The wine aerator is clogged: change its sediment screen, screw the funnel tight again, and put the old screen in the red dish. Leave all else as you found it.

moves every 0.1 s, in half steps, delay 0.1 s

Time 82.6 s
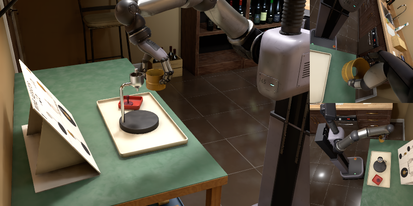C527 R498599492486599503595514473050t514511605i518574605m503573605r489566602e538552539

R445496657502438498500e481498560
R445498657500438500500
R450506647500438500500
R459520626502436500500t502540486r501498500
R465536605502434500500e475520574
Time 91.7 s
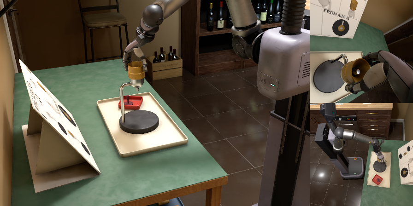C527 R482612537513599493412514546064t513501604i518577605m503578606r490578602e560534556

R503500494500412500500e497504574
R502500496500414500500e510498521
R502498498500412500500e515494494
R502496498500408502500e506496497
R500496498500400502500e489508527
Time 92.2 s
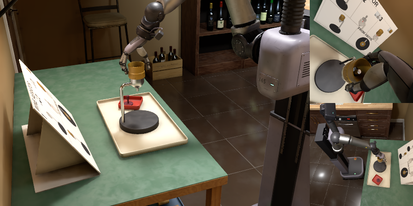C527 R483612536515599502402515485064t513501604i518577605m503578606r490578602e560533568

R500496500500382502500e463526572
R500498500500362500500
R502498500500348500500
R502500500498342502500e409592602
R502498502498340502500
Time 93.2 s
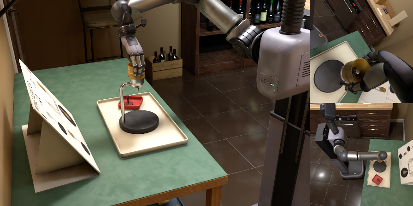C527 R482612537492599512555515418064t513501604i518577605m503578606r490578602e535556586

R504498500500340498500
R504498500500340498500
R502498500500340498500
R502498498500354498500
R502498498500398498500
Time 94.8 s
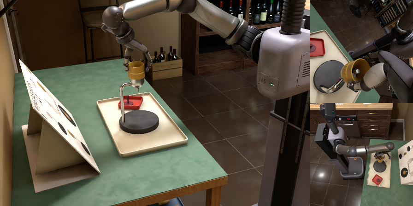C527 R482612537488599494589514543056t513507604i518576605m503575605r490570602e527561569

R504498498500566500500t502526496i499482499m500490499
R504500498500606502500t504540489i499474497m500486498
R504498498500638502500t504540488m500486498
R504498498500654500500t504541487i499474496m500485498r500498500
R502498496500660500500i499473496
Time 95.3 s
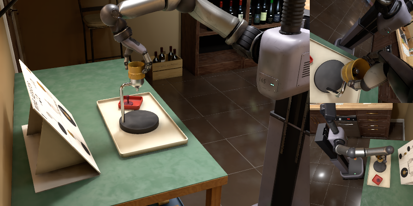C527 R482612537485599503598515485051t513510604i518574605m503574605r490569602e527561572

R502500496500662500500m500484498
R502500496500662500500r500494499
R502500496498662500500
R501500494498662500500
R500500496498662500500
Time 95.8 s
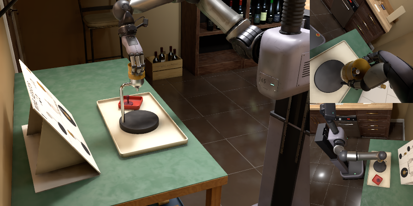C527 R482612537496599514529515405051t513509605i517573605m503573605r490566602e536555587

R500500496500660500500t503541486r500497500
R500500496500660500500e599400415
R500500496500662500500
R500500498502662500500m501486498r500498500
R500500500502662500500
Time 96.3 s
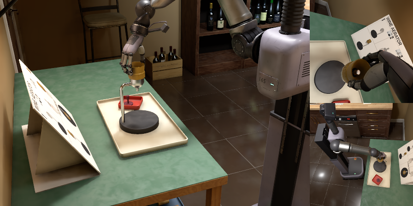C527 R482612536511599509428514432051t512509605i517573605m503573605r489566602e554539580

R500500500504662500500
R500500500504662500500
R500500498504636500500
R500498496502590502500
hold
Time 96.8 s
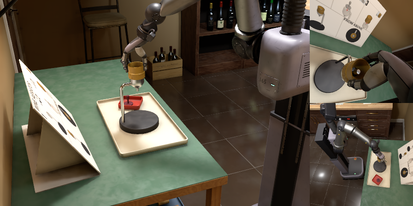C527 R482612536514599495406514531051t513509605i517573605m503573605r489566602e567536537

hold
hold
hold
hold
R500498498500498498500t501528494i500482499m500490499r501499500e497494512
R500498498500492498500t500507500i500496500m500498500r500499500e496490520
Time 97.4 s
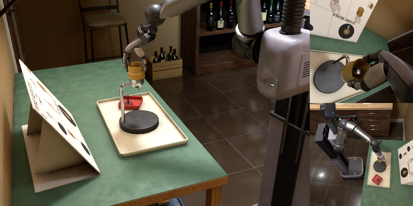C527 R482612536512599494410514542051t513509605i517573605m503573605r489566602e569539529

R500498498500478498500t500499500i500501500m500501500r500501500e493482537
R502500498500458500500t500498500i500502500m500502500r500502500
R502500498500422500500t500498499i500503500m500504500r500504500
R502500498500386500500t500495499i500505500m500506500r500508500
R502498498500360500500t500490499i500507500m500507500r500510500
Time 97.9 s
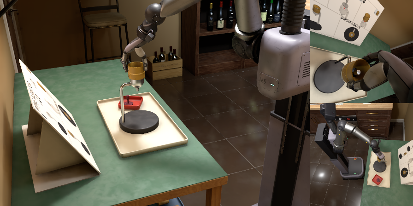C527 R482612536514599497404514523057t513506605i517576605m503576606r489568602e567535538

R502498498500350500500i501504500m500503500
R502498498498346502500t500497501i501499500m500498500
R502498496498346502500t500502501i501495500e418570677
R502498498498346502500
R502498500498346500500
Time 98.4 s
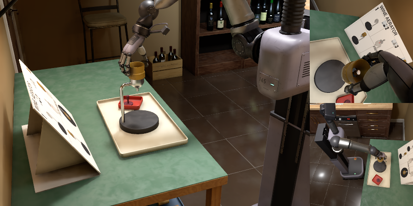C527 R482612536511599511429515431068t513498604i518579606m503579606r489578602e555537578

R502498502498346500500
R502498502498346500500t500501500
R502500502498346500500
R504500502500346500500
R504500502500346500500
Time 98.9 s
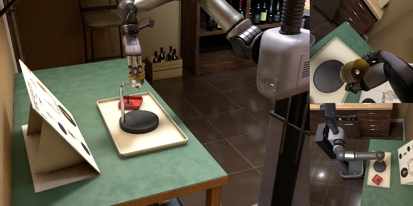C527 R482612537496599514527515405064t513501605i518577605m503578606r489578602e537555588

R504498500500344500500
R502498500498344498500
R502498498500344498500
R502500498500346498500
R502498498500354498500
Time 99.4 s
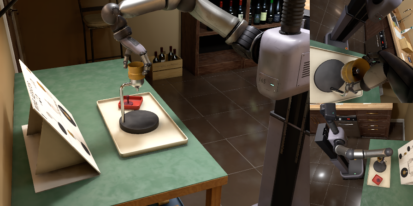C527 R481612537485599503597515479064t513501605i518577605m503578606r489578602e527561575

R502498500500394498500
R502496500500440498500
R502498500
hold
hold
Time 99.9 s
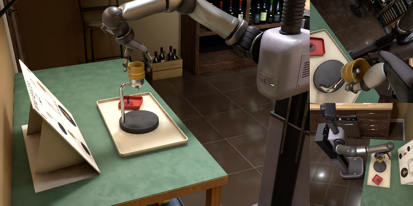C527 R481612537488599493589514544064t513501605i518577605m503578606r489578602e526561569

hold
R504498498500500502500
Re495508509
Re490516515
Rt500504500i500495500m500495500r500496500
hold
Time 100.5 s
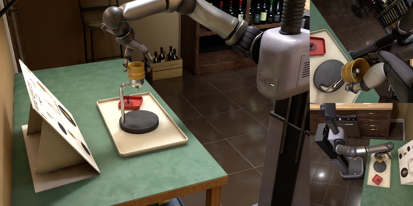C527 R482612537488599493588514545064t513501605i518577605m503578606r489578602e526562570

Ri500495500r500496500
R502498498t500504500i500501500m501500500r500496500
Rt500504500r500496500
Rr500495500
R502498498502502500500i499497500m500498500r500497500
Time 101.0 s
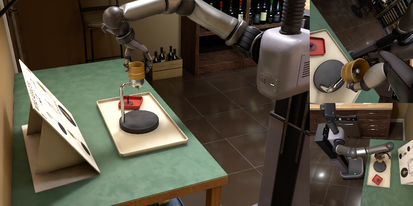C527 R481612537487599493588514545056t513506605i518575605m503575606r489572602e525563571

Rt501518498i499487500m500493499
Rt502533493i499479498m500488498
R502498498500504500500t503540489i499476497m500486498
R502498498500512500500m500487498
R504498498500526500500t504540487i499473496m500484497r500497500
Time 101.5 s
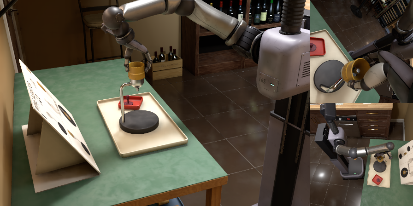C527 R481612537488599494589514544051t512509605i518574605m503574605r489569602e525563570

R504498498500550502500
R504500498500586502500
R504500498500620502500
R504500498500640500500r501494499
R504498498500650500500
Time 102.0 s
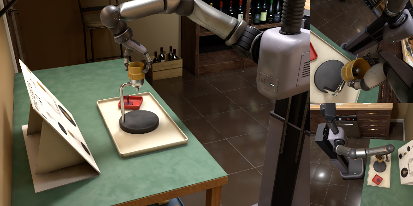C527 R481612537485599500599515505051t513510605i518574605m503573605r489567603e525564573

R504498498500652500500
R504498497500654500500r500498500e543486592
R504498497498654502500
R502498496498654502500
R502498496500654502500
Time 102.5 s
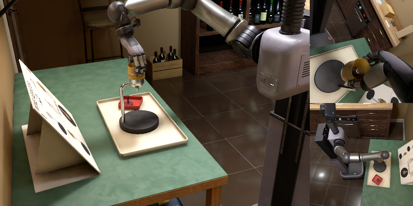C527 R482612537493599513554515417051t513510605i517573605m502573605r489566602e532561588

R503498494500644500500
R502498496500618500500
R502498496500592500500
R502498496500574500500e548444472
R503500494502566500500e553426432
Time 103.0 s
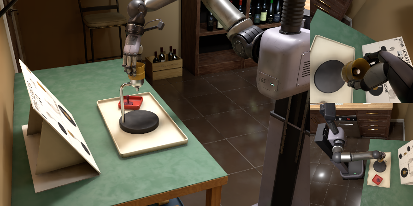C527 R482612537506599513466514407051t513509605i517573605m502573605r489566602e545552595

R503500494502580500500e569404375
R500498496502606500500
R500498498504630500500
R500498498504644500500
R500500498504650500500
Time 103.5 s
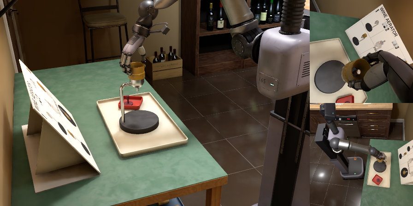C527 R482612537513599507418514444051t512509605i517573605m502573605r489566602e558535573

R500500498502652500500
R500500498502652500500e534548299
R500498496502622500500e515548361
R500498496502576500500
hold
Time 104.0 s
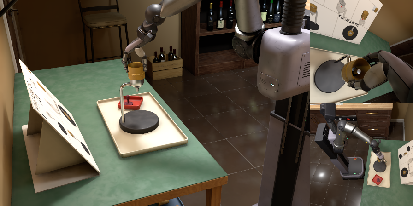C527 R482612536513599493410515541051t513509605i517573605m502573605r489566602e568537533

hold
hold
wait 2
R500498498500498500500t501522496i500487499m501492499r500499500
R500498498500492500500t500499500i500499500m500499500r500499500e496492518
R500498496500478498500t500499500i500502500m500502500r500502500e495482540
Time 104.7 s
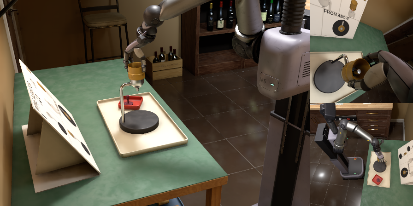C527 R482612536512599492417514554051t512509605i517573605m502573605r489566602e568539529

R500498496500458498500t500498500i500503500m500503500r500503500
R500498496500420498500t500498500i500504500m500504500r500505500
R502498498500382500500t500491499i500507500m500508500r501510500
R502500498500358500500t500492500m501507500r501510500
R502498498498348502500t500495500i500501500m501502500e446502711
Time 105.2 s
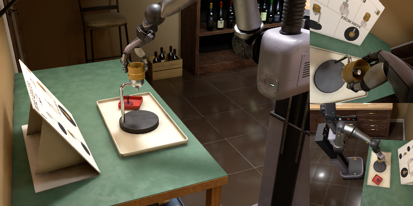C527 R482612536515599498403515520061t512504604i517578605m502578605r489571603e566534544

R502498498498348502500t501500500i500497500m501497500e437530690
R502498496498346502500t500502500i500496500
R502498496500344502500t500502500m500497500
R502498498500342502500
R502498502498342500500
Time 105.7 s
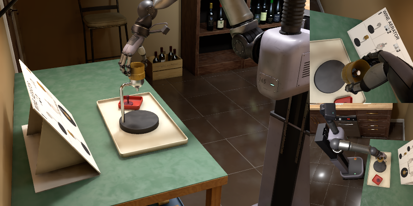C527 R482612536510599511435515425065t513500604i517578605m503578605r490578603e553539581

R502498504498342500500
R502500502498340500500r500499500
R502500502498340500500
R502500502498340500500
R502500502500340500500
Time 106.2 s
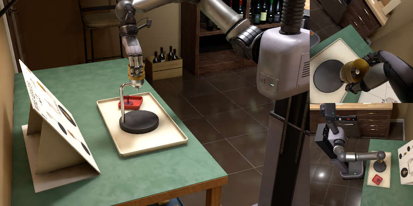C527 R482612537494599514538515409064t513501604i517578605m503578605r490578603e535557588

R504498500500340498500
R504498498500340498500
R504498498500340498500
R502498498500342498500
R502498500500380498500
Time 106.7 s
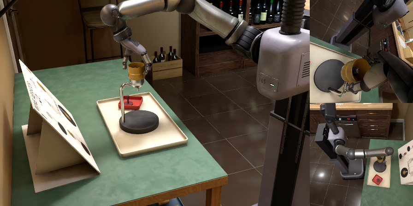C527 R481612537485599500599515494064t513501604i517578605m503578605r490578603e526562573

R502498498502428498500
hold
hold
hold
hold
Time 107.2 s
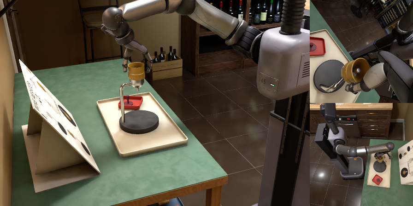C527 R481612536488599494588514545064t513501604i517578605m503578605r490578603e526562569

hold
Re499506508
Re494514513
Rt500506500i500495500m500495500r500496500
hold
R502498500500502502500m500495500r500496500
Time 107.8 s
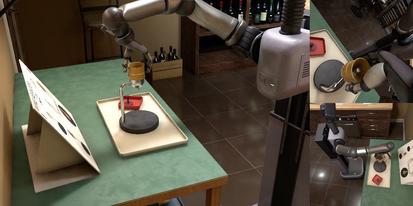C527 R481612536488599494588514545063t513502604i517577605m503577605r490577603e525563570

R502498498500504502500t500505500i500501500m500501500r500496500
R502498498500510500500t500505500m500501500r500496500
R502498498500522500500t500501500i500499500m500499500
R502498498500542500500t501516499i500488500m500493499
R504498500500580500500t503531494i500479499m500488499
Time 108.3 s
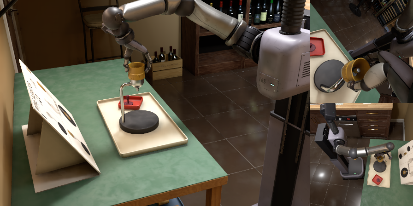C527 R481612536487599494590514541056t512507604i517577605m503576605r490571603e525564571

R504498500500616502500t504540488i499474497m501486498
R502498498500640500500
R504498498498650500500t505540487i499473496m501485498r500497500
R504498498498654500500
R504500498500654500500m500485497e541490594
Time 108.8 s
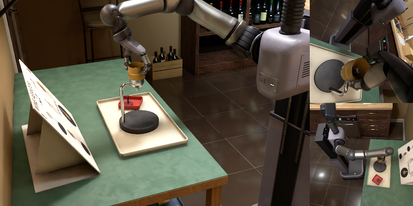C527 R481612537486599505594515469051t512510605i518574605m503574605r490570603e527563578

R504500497500654500500
R504500497500654500500
R504498497500656502500
R504498497498650502500
R503498494498630502500
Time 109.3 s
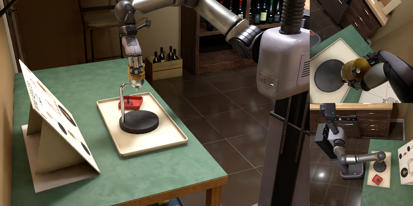C527 R482612537498599515518515403051t512510605i518574605m502573605r490567603e536559594

R503498494498608502500
R503500494500592500500e543460495
R503500494502586500500e517506526
R502500496502592500500e499534542
R500498496502598502500e494530532
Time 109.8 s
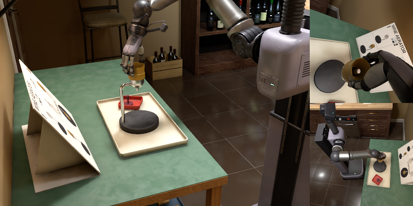C527 R482612537509599512444515419051t511510605i518574605m502573605r490567603e547551596

R500498496502610502500t507540487m502485498r500494499e502494496
R500498496502626502500e514452449
R500498496502640500500r500497499
R500500496502650500500t505540486r500503500e518424381
R498500496502654500500e508438370
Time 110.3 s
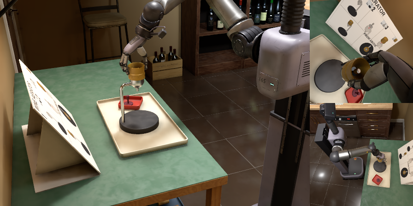C527 R482612537515599502403515482051t513510605i518574605m503573605r489565602e548548594

R498498496502656500500r500501500
R498498496502644500500i498473496r500495499e489478376
R498498496502620500500
R500498498502588500500t510540486
R500498498502552498500r501498500
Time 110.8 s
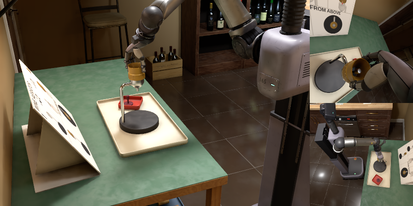C527 R482612536509599489433515573051t507510604i519573606m504574605r489566602e549539570

Rt516541486m499484497r501497500
Rt518542486i496476495r501494500
R506498501
Rt520542486
Rt516535491i497480497m499487498r500495499
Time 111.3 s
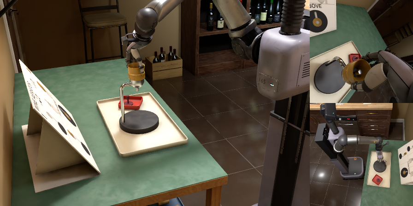C527 R481613536507599488450514585050t506509604i520571605m505574605r489567602e548540564

Rt507514499i498493500m499495500r500498500
R506496501t498500499i500501500m500501500r500501500
R506494501t498498499i500502500m500502500r500503500
R506492501t498497499i500503500m500503500r500504500
R504478498t499497500i499504500m500504500r500505500
R504460498t503486500i498511500m499511500r500510500e507494509
R504428498t506483500i497515498m499513500r500516500e517490512
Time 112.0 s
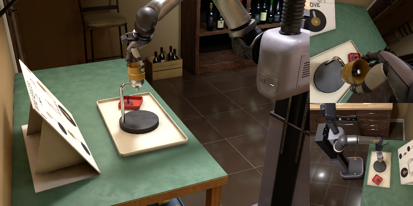C527 R482612536508599488451514586058t504505603i521575606m505577606r489571602e548540565

R508400499500496500500t507485499i498511498r500516500e526484517
R526392505500484500500t505493500m499505500e543478531
R547400510500470500500t503499500i499501500e549480558
R567414514500458498500t502500500e516514615
R582428518500444498500e476562664
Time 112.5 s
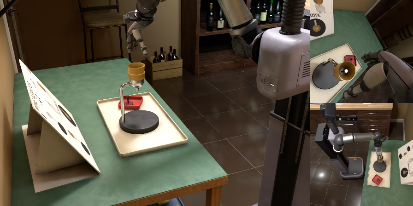C527 R485594537508599488446514583080t511489603i518589604m504590606r489589602e554536569

R594436523500434500500e452602680
R593444529498432502500e455610652
R570460525498452504500e472582597
R541478513500474502500
hold
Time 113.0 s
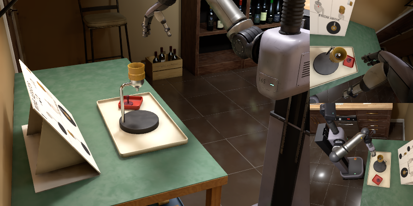C527 R502582542512599492417515554080t512489603i518589604m504590606r489590602e548551599

hold
hold
R502500498
hold
hold
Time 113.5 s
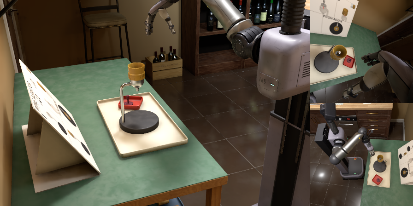C527 R503581542513599493415515551080t512489603i518589604m504590606r489590602e548553601

hold
R502500496
hold
hold
hold
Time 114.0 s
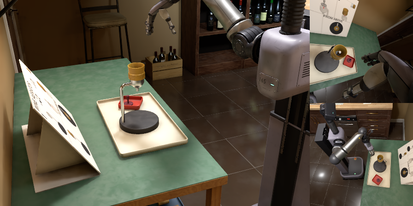C527 R504582542513599493415515551080t512489603i518589604m504590606r489590602e548553601

hold
hold
hold
hold
hold
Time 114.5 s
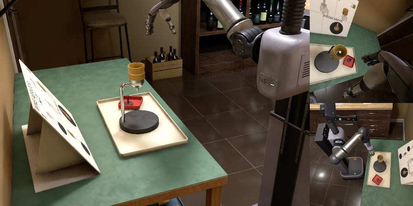C527 R504582542513599493415515551080t512489603i518589604m504590606r489590602e548553601

done
